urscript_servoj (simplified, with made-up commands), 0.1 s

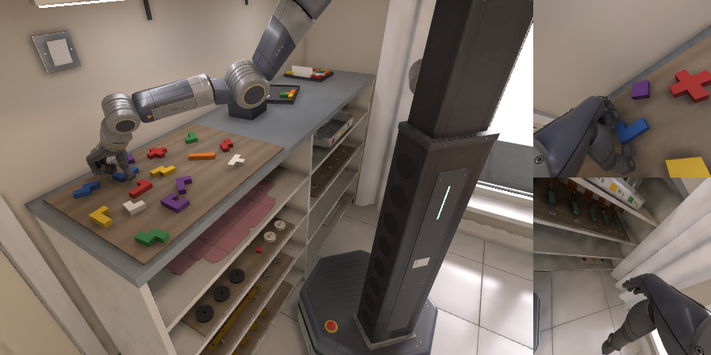R joints -24 18 143 52 25 -59 -136, 220 -330 625, -1 0 -100, 100 1 -1, 96, tips 15 -12 123, 21 106 124, 4 106 125, -13 107 122, -28 104 102. L joints 79 43 34 46 10 -64 -62, 135 765 884, 0 0 -100, -64 -77 0, 31, tips 16 -15 108, 16 -79 108, 6 -44 74, -10 -40 66, -21 -39 60. Torso joints 716. Base. Camera -620 503 1327, 81 -16 -56, -22 -98 -4
right: servoj([-0.4242, 0.3065, 2.5019, 0.9002, 0.4346, -1.0302, -2.3745])
right: rq_move(0)
right: set_thumb([0.015, -0.012, 0.123])
right: set_index([0.021, 0.106, 0.124])
right: set_middle([0.004, 0.106, 0.125])
right: set_ring([-0.013, 0.107, 0.122])
right: set_little([-0.028, 0.104, 0.102])
left: servoj([1.3867, 0.7423, 0.5857, 0.8097, 0.1785, -1.1114, -1.0848])
left: rq_move(171)
left: set_thumb([0.016, -0.015, 0.108])
left: set_index([0.016, -0.079, 0.108])
left: set_middle([0.006, -0.044, 0.074])
left: set_ring([-0.010, -0.040, 0.066])
left: set_little([-0.021, -0.039, 0.060])
set_torso([0.716])
set_base([0.000, 0.000, 0.0000])

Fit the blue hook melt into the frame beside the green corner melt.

right: servoj([-0.4237, 0.3059, 2.5002, 0.8994, 0.4352, -1.0299, -2.3737])
left: servoj([1.3888, 0.7392, 0.5870, 0.8005, 0.1819, -1.1004, -1.0922])
left: rq_move(172)
left: set_ring([-0.010, -0.041, 0.065])
left: set_little([-0.021, -0.039, 0.059])
